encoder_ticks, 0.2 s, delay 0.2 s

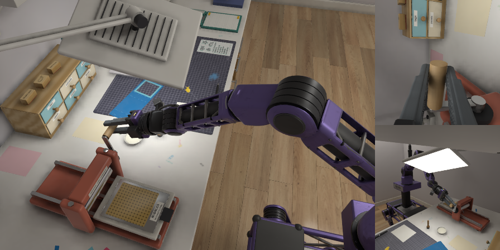R joints 7 52 -10 81 -31 -21 -57, 808 -156 164, 90 -8 -43, -43 4 -90, 22. Torso joints 65. Camera 418 410 891, 16 -65 -74, -97 -24 0
2128,2640,1934,2971,1694,1814,1403,22,65

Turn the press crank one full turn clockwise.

2168,2772,1999,2777,1624,1898,1449,20,65
